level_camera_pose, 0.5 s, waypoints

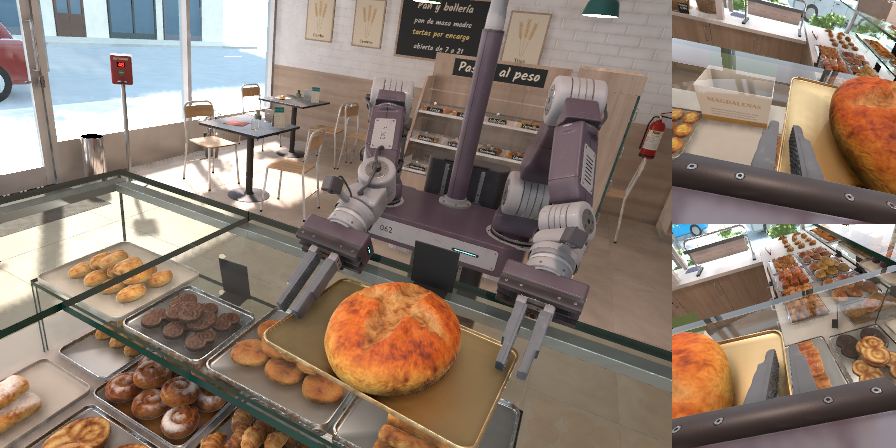R -24 377 561, -46 53 -71, -84 0 55, 16. L 273 380 473, -47 50 -73, -84 0 54, 16. Camera 400, 4 40 92, 99 -10 0
R494594390454553429416500555016 L568595368453550427416500554016

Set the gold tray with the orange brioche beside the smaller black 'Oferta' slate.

R496583393453553429416500555040 L570584371453550427416500554040
